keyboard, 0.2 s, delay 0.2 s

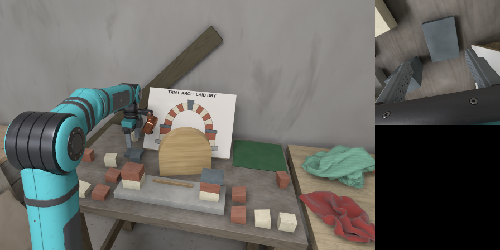R -233 606 966, -1 100 0, 22 1 98, 78. Base. Camera 696, 1 48 88, 100 -2 0

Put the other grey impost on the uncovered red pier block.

> f3
